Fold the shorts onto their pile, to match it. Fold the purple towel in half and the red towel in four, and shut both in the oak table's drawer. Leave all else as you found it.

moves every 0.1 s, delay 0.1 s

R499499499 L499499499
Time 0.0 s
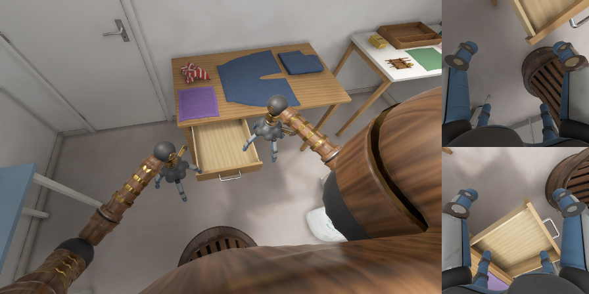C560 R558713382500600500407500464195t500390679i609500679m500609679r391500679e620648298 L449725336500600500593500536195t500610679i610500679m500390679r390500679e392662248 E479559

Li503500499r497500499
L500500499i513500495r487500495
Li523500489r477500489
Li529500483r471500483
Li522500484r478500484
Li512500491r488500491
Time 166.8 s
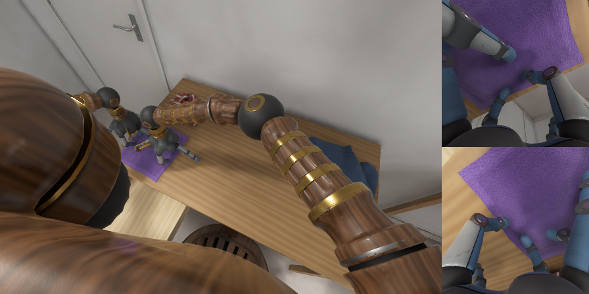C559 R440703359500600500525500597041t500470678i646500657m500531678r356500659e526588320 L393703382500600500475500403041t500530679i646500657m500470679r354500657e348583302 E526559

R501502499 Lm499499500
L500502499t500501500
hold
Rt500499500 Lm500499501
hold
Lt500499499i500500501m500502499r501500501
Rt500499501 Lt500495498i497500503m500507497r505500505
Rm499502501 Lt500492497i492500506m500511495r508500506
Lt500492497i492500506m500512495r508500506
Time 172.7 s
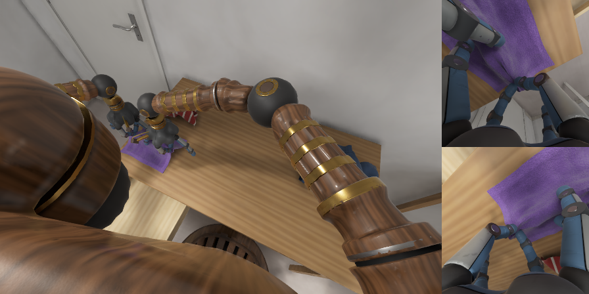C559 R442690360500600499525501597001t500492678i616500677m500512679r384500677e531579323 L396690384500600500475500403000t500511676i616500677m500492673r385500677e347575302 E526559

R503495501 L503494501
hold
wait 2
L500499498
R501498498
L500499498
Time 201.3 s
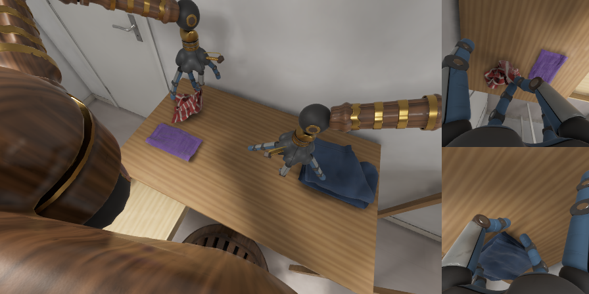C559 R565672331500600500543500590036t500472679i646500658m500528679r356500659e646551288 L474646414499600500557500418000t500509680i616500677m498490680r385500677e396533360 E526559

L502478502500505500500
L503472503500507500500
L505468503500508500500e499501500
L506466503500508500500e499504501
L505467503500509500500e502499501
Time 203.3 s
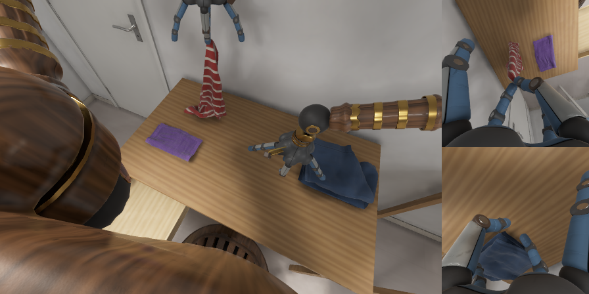C559 R565672331500600500543500590036t500472679i646500658m500528679r356500659e646551289 L491591413501600500496500400000t500509680i616500677m498490680r385500677e401526360 E526559

L523482485500510500500e519491506
L525481483500510500500e520493507
L526482482500510500500e521494507
L527484481500510500500e522495507
L528485480500510500500e523495508
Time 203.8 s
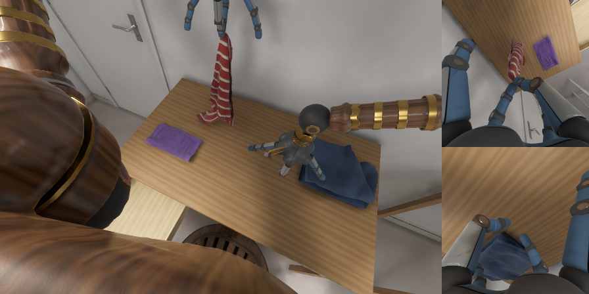C559 R565672331500600500543500590036t500472679i646500658m500528679r356500659e646551289 L504581406500600500477500403000t500509680i616500677m498490680r385500677e409521362 E526559

L528486479500509500500e522495507
L527488480500509500500e523496507
L525490482500508500500e522497506
L520492485500506500500
L514494488499504499500
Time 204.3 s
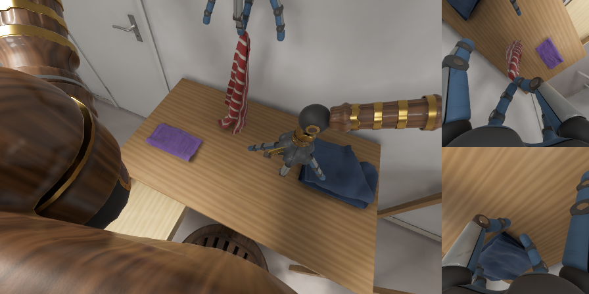C559 R565672331500600500543500590036t500472679i646500658m500528679r356500659e645551289 L518575396500600500460500408000t500509680i616500677m498490680r385500677e419518365 E526559

L506497493499502499500
L501499497
hold
hold
hold
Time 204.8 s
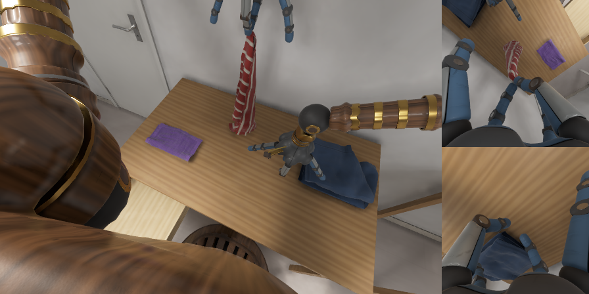C559 R565672331500600500543500590036t500472679i646500658m500528679r356500659e645551289 L522573393500600499457499410000t500509680i616500677m498490680r385500677e422517366 E526559

hold
hold
hold
hold
hold
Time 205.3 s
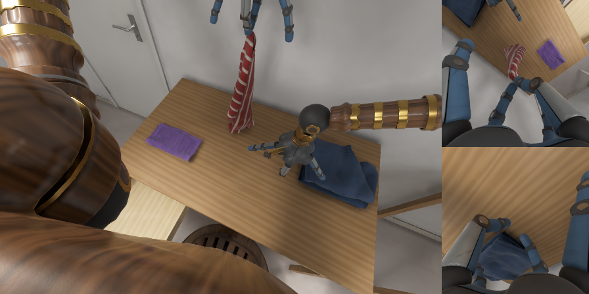C559 R565672331500600500543500590036t500472679i646500658m500528679r356500659e645551289 L522573393500600499457499410000t500509680i616500677m498490680r385500677e422517366 E526559

hold
hold
hold
hold
hold
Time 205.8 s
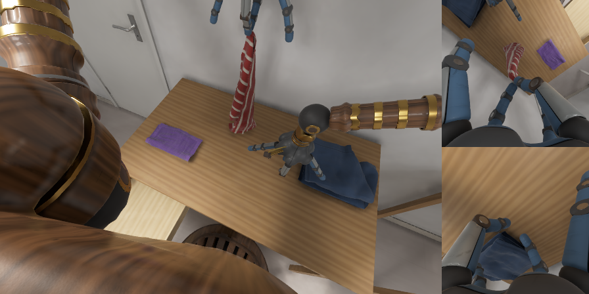C559 R565672331500600500543500590036t500472679i646500658m500528679r356500659e645551289 L522573393500600499457499410000t500509680i616500677m498490680r385500677e422517366 E526559

hold
hold
hold
hold
hold
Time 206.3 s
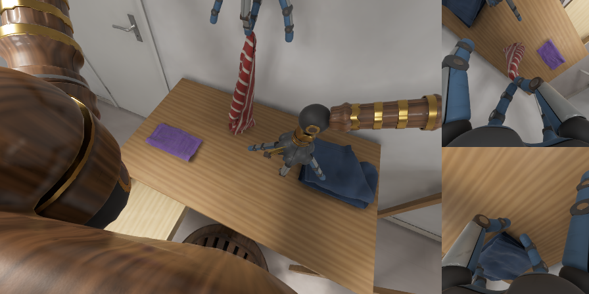C559 R565672331500600500543500590036t500472679i646500658m500528679r356500659e645551289 L522573393500600499457499410000t500509680i616500677m498490680r385500677e422517366 E526559

hold
hold
hold
hold
hold
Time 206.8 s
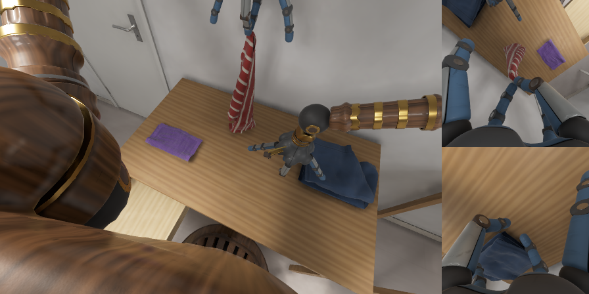C559 R565672331500600500543500590036t500472679i646500658m500528679r356500659e645551289 L522573393500600499457499410000t500509680i616500677m498490680r385500677e422517366 E526559

hold
hold
hold
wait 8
R499498499502501501500t500498500m500501500 L501498498501499500500e504504503
R499497500504503502500t500493500m500507500 L501496498501497500500e504508505
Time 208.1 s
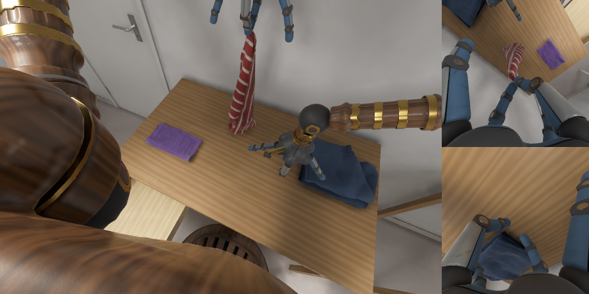C559 R565672331500600500543500590036t500472679i646500658m500528679r356500659e645551289 L522573393500600499457499410000t500509680i616500677m498490680r385500677e422517366 E526559

R498496500506504504500 L502495498500494499500e504510506
R497495501507505505500 L503494499500493499500e504508505
R497495501509506506500 L503494499501492499500e505503503
R497494502510507506500 L503493498501491499500
R496494502510507506500 L503493498501490499500
